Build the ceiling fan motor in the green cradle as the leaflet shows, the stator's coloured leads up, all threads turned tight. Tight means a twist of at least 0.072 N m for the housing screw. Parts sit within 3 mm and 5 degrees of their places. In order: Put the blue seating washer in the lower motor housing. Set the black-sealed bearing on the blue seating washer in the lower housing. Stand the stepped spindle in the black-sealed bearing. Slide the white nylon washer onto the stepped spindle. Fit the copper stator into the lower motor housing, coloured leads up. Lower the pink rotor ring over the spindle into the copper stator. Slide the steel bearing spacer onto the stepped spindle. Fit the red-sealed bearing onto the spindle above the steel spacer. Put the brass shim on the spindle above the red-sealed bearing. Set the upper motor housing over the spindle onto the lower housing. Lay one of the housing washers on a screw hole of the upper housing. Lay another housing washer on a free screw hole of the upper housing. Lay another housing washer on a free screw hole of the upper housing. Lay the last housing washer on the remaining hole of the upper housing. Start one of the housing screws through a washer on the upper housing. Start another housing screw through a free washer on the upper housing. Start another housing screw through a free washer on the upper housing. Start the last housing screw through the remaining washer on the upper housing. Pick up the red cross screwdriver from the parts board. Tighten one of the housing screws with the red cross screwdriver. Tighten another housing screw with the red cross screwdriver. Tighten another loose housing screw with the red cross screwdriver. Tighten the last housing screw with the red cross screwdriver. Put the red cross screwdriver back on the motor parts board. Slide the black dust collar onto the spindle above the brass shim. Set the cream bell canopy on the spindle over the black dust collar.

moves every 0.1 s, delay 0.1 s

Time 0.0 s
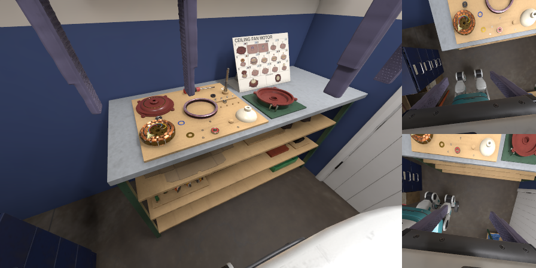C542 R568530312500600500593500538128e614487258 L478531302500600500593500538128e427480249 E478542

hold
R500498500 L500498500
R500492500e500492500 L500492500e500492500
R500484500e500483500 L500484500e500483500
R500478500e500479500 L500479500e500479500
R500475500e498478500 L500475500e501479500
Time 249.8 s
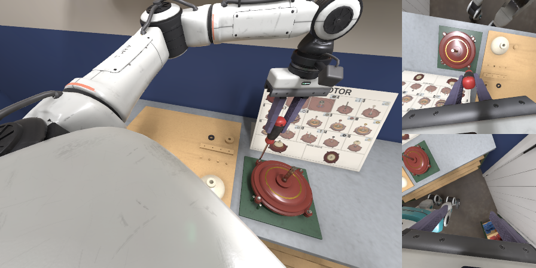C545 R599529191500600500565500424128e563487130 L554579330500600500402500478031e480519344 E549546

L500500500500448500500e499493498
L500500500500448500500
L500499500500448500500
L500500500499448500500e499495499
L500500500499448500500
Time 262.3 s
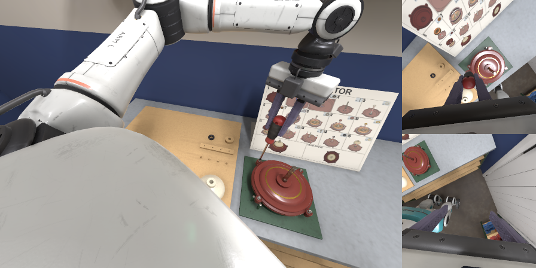C545 R599529191500600500565500424128e563486130 L554579330500600500578500438031e480512341 E549546

L500500500500448500500e499492497
L500500500500451500500
L500502500500470499500
L500505500500494499500
L499504500500521500500
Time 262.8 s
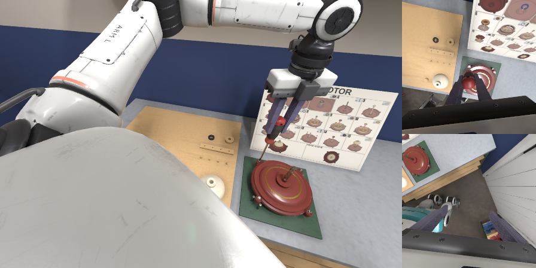C545 R599529191500600500565500424128e563486130 L554580330501600500600499509031e479510341 E549546

L500502500500541500500e501505502
L500501500500549500500
L500501500500551500500
L500501500500551500500e501506502
L500501500500551500500
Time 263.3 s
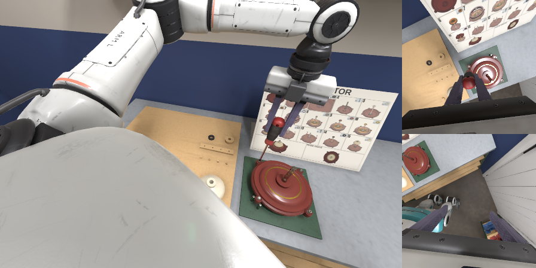C545 R599529191500600500565500424128e563486130 L554581329500600500575499434031e480513342 E549546

L500501500501551500500
L500501500501551500500e501505501
L500501501500551500500
L500501501500551500500
L500501501501551500500e501504501
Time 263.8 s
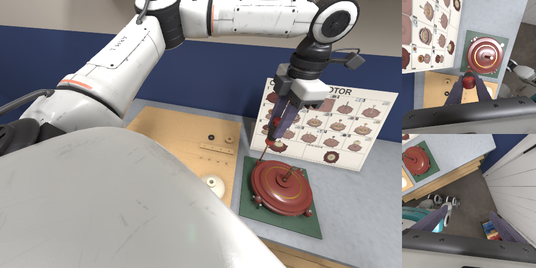C545 R599529191500600500565500424128e563486130 L554581330500600499487499401031e480517343 E549546

L500501500501547500500
L500501501501529500500
L500501501501510500500
hold
hold
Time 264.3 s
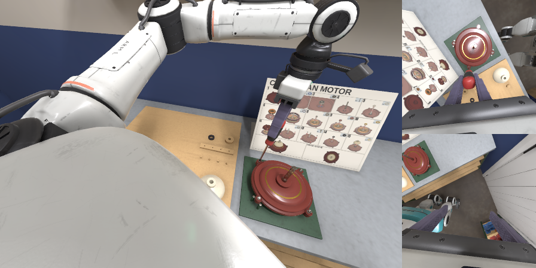C545 R599529191500600500565500424128e563486130 L554581329500600499436499423031e480518344 E549546

L500501501501521500500
L500501501501543500500e500503501
L500501501501550500500
L500501501501547500500
L500501501501529500500
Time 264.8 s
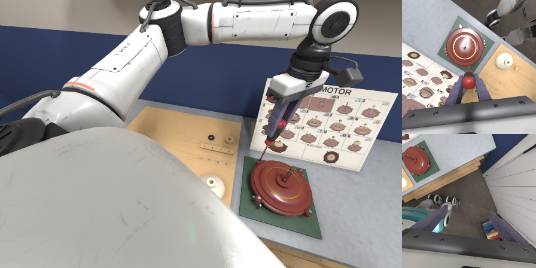C545 R599529191500600500565500424128e563487130 L554581329500600499404500473031e481521344 E549546

L500501501501510500500
hold
hold
L500501501501522500500e498499500
L500501501501544499500
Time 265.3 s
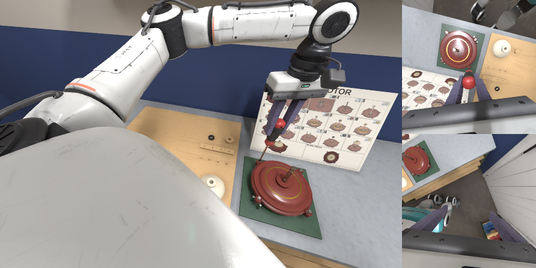C545 R599529191500600500565500424128e563487130 L554581329500600499400500495031e481521344 E549546

L500501501501551499500
L500501501501548500500e501502500
L501501501501530500500
L501501501501511500500
hold
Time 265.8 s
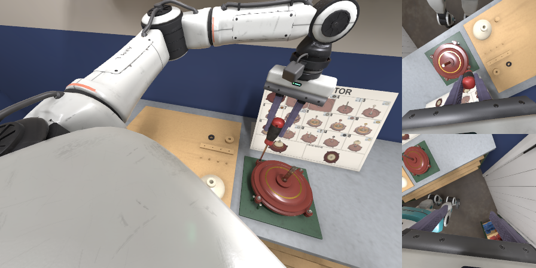C545 R599529191500600500565500424128e563486131 L554581330500600499422500562031e481522344 E549546

L500501500
hold
L501500500
L504494500500498500500
L508487498501495499500
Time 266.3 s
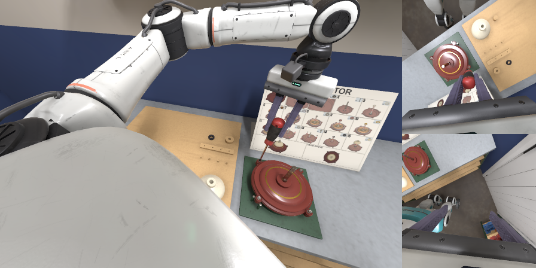C545 R599529191500600500565500424128e563486130 L554581329499600499422500562031e482521344 E549546

L515484496501490499500
L518490494500484500500
L522494493500482500500
L523495494500483499500
L522496494500483499500
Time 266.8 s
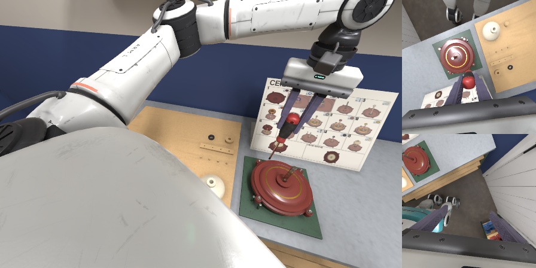C545 R599528191500600500565500424128e563486130 L563575327500600500409500541031e491518339 E549546

L521498494500483500500e519494487
L521500493500483500500
L523500493501483499500
L523502494501483499500
L522503494500482500500
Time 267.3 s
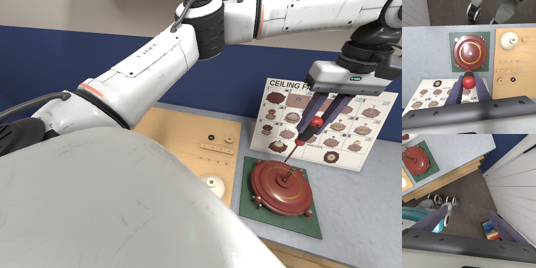C545 R599529191500600500565500424128e563486130 L576575323500600500400500509031e503517331 E549546

L521504494500482500500
L520504494500484499500
L518504495501485499500
L515504496501484500500
L509503498500470500500e508499490
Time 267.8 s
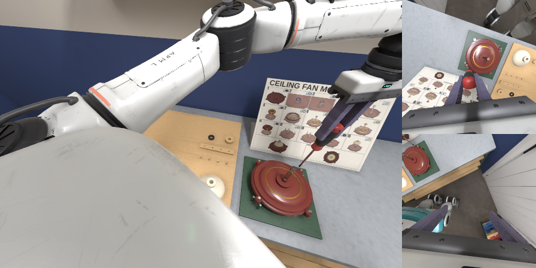C545 R599529191500600500565500424128e563486130 L587577320500600500403500476031e513519322 E549546

L503500499500455499500e502495497
L500498500500448499500
L499500500499447500500
L500500500499447500500e500497499
L500500500500447500500
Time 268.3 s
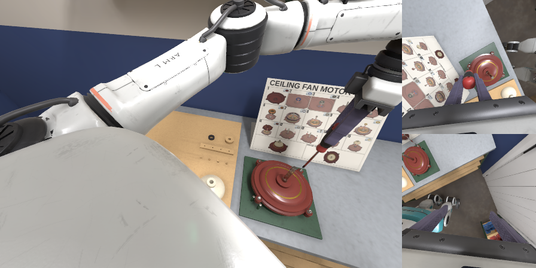C545 R599529191500600500565500424128e563486130 L588577320500600500457500409031e513518321 E549546

L499499500500447501500
L499500500500446500500e500496499
L500500500500446500500
L500499500500447500500
L500500500499447500500e500496498
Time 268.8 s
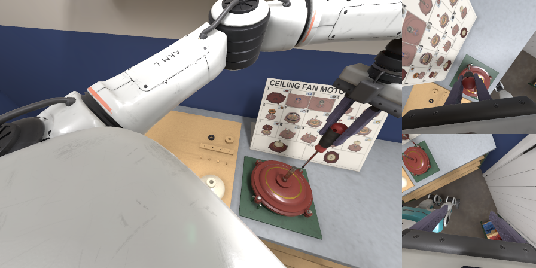C545 R599529191500600500565500424128e563486130 L588577320500600500556500417031e513516320 E549546

L500500500500450500500
L500499500500469500500
L500500499
L500503500
L500506500
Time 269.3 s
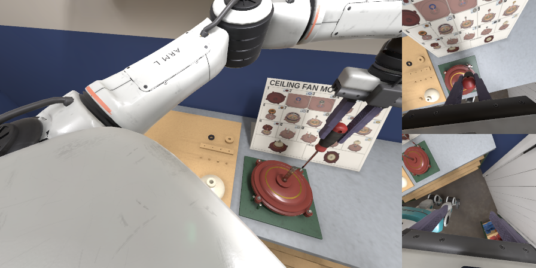C545 R599529191500600500565500424128e563486130 L588577320500600500592500461031e513515320 E549546

L500507500500500500500
L500506500500503500500
L500504500500521499500
L499502500500540500500
L500501500500548501500e501503499
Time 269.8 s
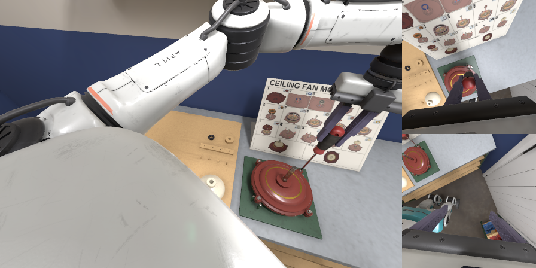C545 R599529191500600500565500424128e563486130 L588580320501600500581499442031e513517321 E549546

L500501500500550501500
L499501500500550500500
L499501500500549500500e500502501
L500501500500549501500
L500501500501550501500
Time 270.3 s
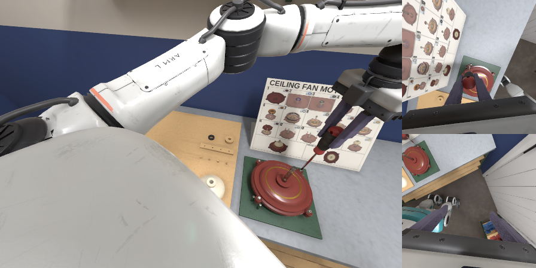C545 R599528191500600500565500424128e563486130 L588580320501600499500499400031e513519321 E549546

L499501500501550500500e500501502
L499501501500549500500
L500501501500549501500
L500501500501550501500e502502498
L500501500501550500500
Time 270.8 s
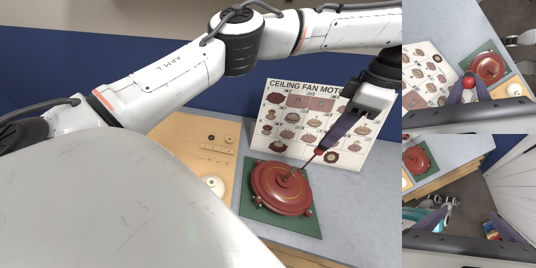C545 R599529191500600500565500424128e563487130 L588580320500600499418500443031e513520322 E549546

L499501501500550500500
L500501501500549500500e500501500
L500501500501549500500
L500501500501550500500
L500501501501550500500
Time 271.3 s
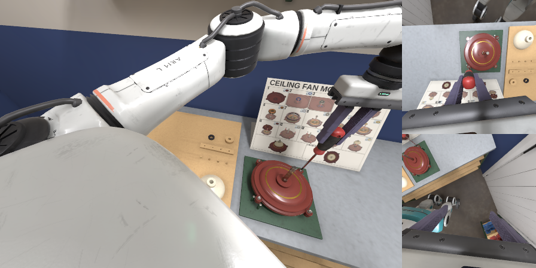C545 R599528191500600500565500424128e563486130 L588580320500600500406500534031e513521322 E549546

L500501501500549500500e501500500
L500501501500550500500
L500501500501550500500
L500501500501546500500
L500501501500528500500
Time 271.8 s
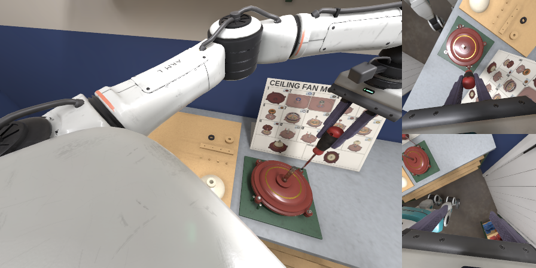C545 R599529191500600500565500424128e563486130 L588580320500600500474500596031e513523323 E549546

L500501501500509500500
hold
hold
L501498500
L501495500500497500500
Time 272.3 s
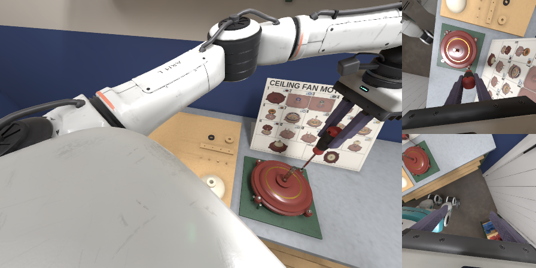C545 R599529191500600500565500424128e563486130 L588580320500600500490501599031e513523322 E549546

L500495500500478500500e500492498
L500498499500458500500
L500499499500450500500
L500500500500448500500
L500500500500448500500e501497499
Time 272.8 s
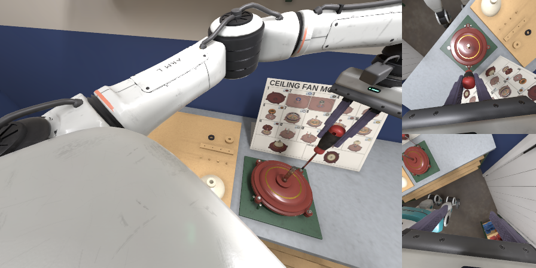C545 R599529191500600500565500424128e563486130 L588579320500600500426500567031e513522322 E549546

L500499500500448500500
L500499500500448500500
L500500500500448500500e500497499
L500500500500448500500
L500499500500449500500
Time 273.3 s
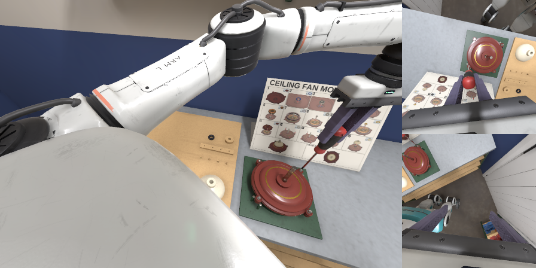C545 R599529191500600500565500424128e563486130 L588579320500600500404500473031e513520321 E549546

L500500500500449500500e500496499
L500500500500448500500
L500499500500448500500
L499500500499448500500e500497499
L499500500499448500500
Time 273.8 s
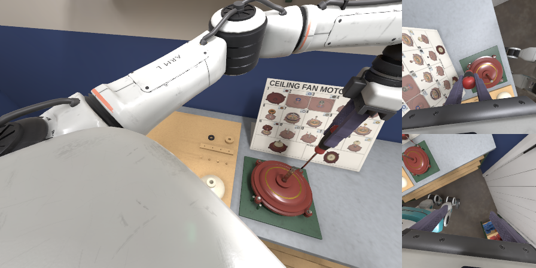C545 R599529191500600500565500424128e563486130 L588579320500600500470500405031e513518321 E549546

L500499500500448500500
L500499500500448500500e500496499
L500500500500448500500
L500500500500448500500
L500500500500448500500e500496498
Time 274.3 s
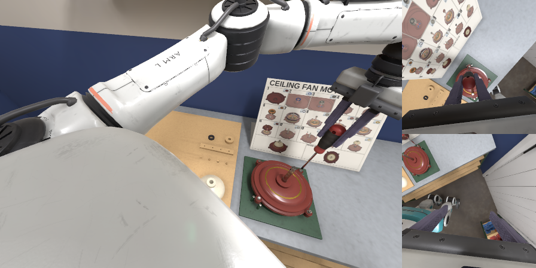C545 R599529191500600500565500424128e563486130 L588579320500600500565500424031e513517321 E549546

L500500500500448500500
L500499500500448500500
L500500500500448500500e498495498
L500500500500452499500
L500502499500470499500
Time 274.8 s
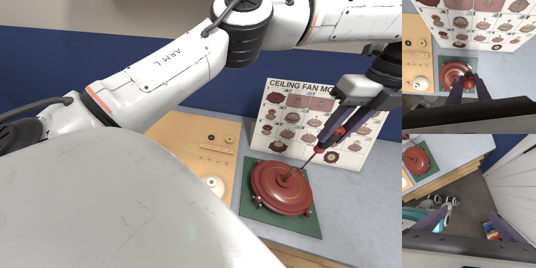C545 R599529191500600500565500424128e563486130 L588579320500600500599500511031e513515320 E549546

L499506500500493500500
L500505501500521500500
L500502500500542501500
L500502500500551501500e502503499
L500502500500553500500
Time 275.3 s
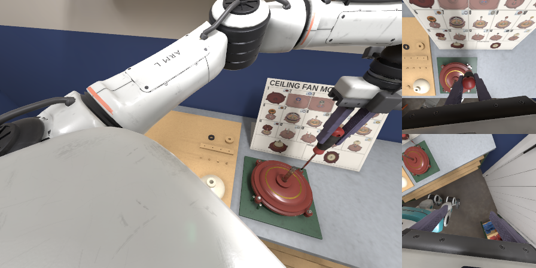C545 R599529191500600500565500424128e563486130 L588580320500600500595500468031e513516320 E549546

L499501500500553500500
L500501500500553501500
L500501500500552501500e501503499
L499501500500552500500
L499501500500552500500
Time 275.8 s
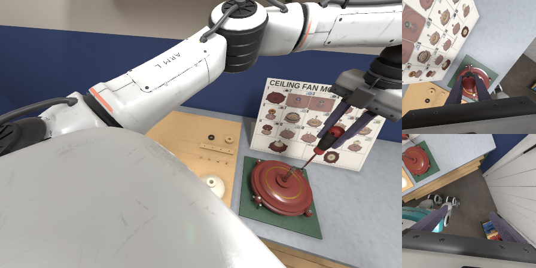C545 R599529191500600500565500424128e563486130 L588580320501600500524500403031e513518322 E549546

L500501501500552501500e503502498
L500501500500552501500
L500501500501552500500
L499501500501552500500
L500501501500551500500e501502500
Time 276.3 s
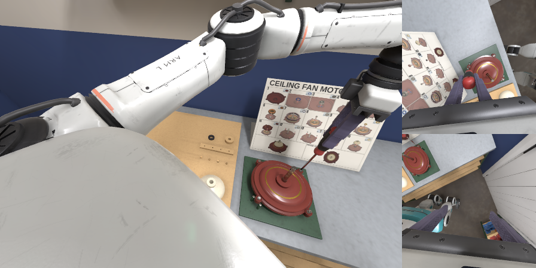C545 R599529191500600500565500424128e563486130 L588580320501600500431500428031e513520322 E549546

L500501501500551501500
L500501500501552500500
L499501500501552500500e500501501
L500501501501552500500
L500501501501552500500
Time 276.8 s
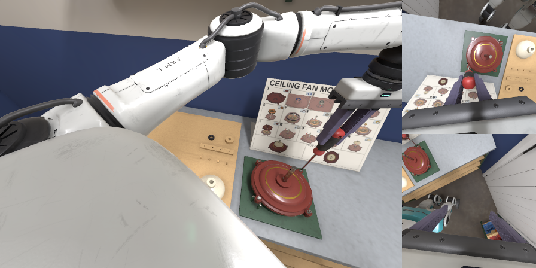C545 R599529191500600500565500424128e563487130 L588581320500600499402501519031e513522322 E549546

L500501501501552500500e501501500
L500501501500552500500
L500501501500552500500
L500501500501552500500e501501500
L500500500501548500500
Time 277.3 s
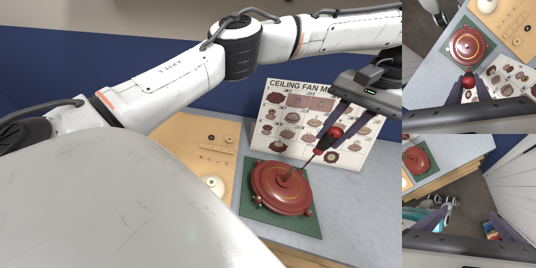C545 R599529191500600500565500424128e563486130 L588580320500600499463501593031e513523322 E549546

L500498500501529500500
L500496500500506500500
L500495501500479500500
L501497500500458500500e501495497
L501499499500450500500
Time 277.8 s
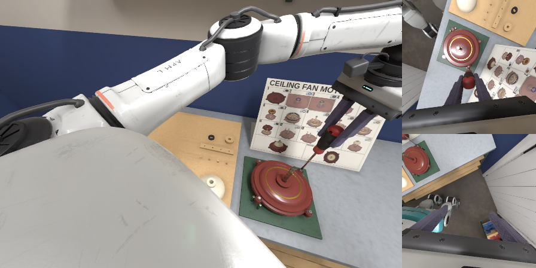C545 R599529191500600500565500424128e563486130 L588579320500600500456500590031e514522322 E549546

L500500499500448500500
L499500500500448500500e500497500
L500500501500448500500
L500499500500448500500
L500500499500449500500e500497499
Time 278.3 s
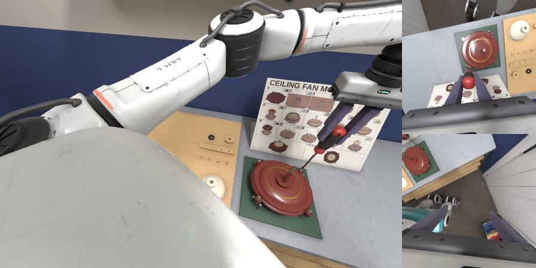C545 R599529191500600500565500424128e563486130 L588579320500600500401500512031e513521322 E549546

L500500500500449500500
L500499500500448500500
L500499500500448500500e500496499
L500500500500448500500
L500500500500448500500
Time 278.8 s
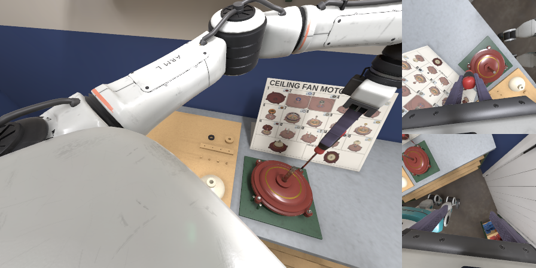C545 R599529191500600500565500424128e563486130 L588579320500600500436500423031e513519321 E549546

L500500500499448500500e500497499
L500500500499448500500
L499499500500448500500
L499500499500448500500e499495499
L500500500500448500500
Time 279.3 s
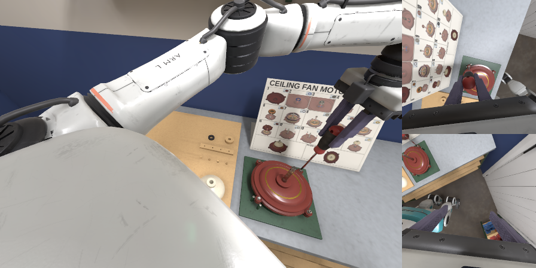C545 R599529191500600500565500424128e563487130 L588579320500600500531500405031e513517321 E549546

L500499500500448500500
L500499500500448500500
L500500500500448500500e500495498
L500500500500448500500
L500500500500448500500
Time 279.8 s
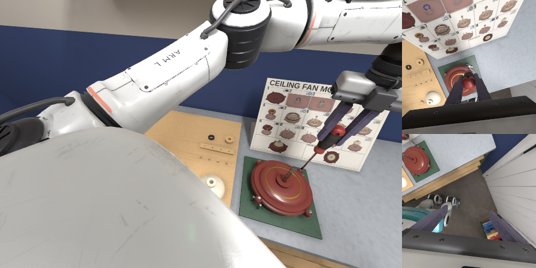C545 R599529191500600500565500424128e563486130 L588579320500600500597500475031e513516320 E549546

L500500500500452499500e499496500
L500499500500470499500
hold
L500500500
hold
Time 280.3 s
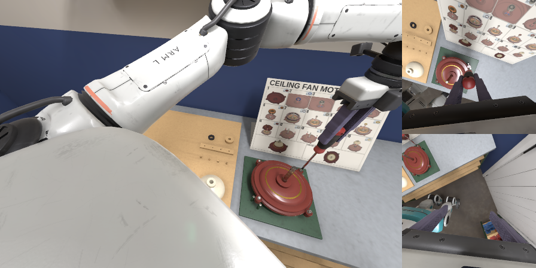C545 R599529191500600500565500424128e563486130 L588579320501600500598499521031e513515320 E549546

L500501500
L500503500
L500505500500503500500
L500504500500521500500
L500502500500541500500
L500502500500550501500e502503499
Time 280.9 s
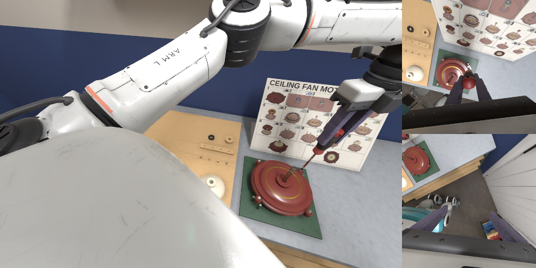C545 R599529191500600500565500424128e563486130 L588580320501600500600499499031e513516321 E549546

L500502500500552501500
L500501500500552500500
L499501501500552500500e500503502
L499501501500552500500
L500501500500552501500
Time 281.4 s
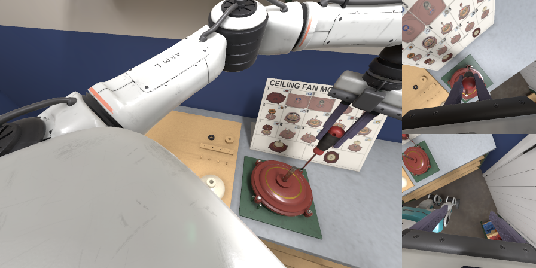C545 R599529191500600500565500424128e563486130 L588580320501600500553499415031e513518322 E549546

L500501500501552501500e502503499
L500501500501552500500
L499501500500551500500
L500501500500551500500e501502500
L500501500501552501500
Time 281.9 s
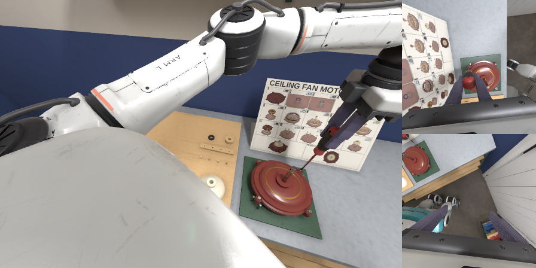C545 R599529191500600500565500424128e563487130 L588581320501600499458500409031e513520322 E549546

L500501500501552501500
L500501501501551500500e501500500
L499501501500551500500
L499501501500552500500
L500501500501552500500
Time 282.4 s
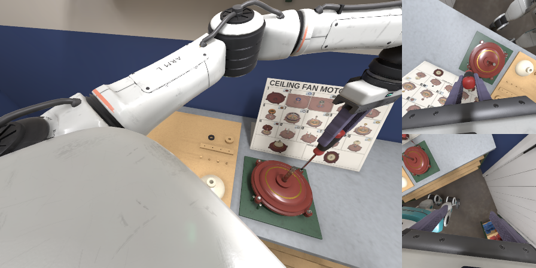C545 R599529191500600500565500424128e563486130 L588581320501600499401500486031e513521322 E549546

L500501500501551500500e501502500
L500501500501551500500
L500501501501552500500
L500501501500552500500e500500500
L500501501500551500500
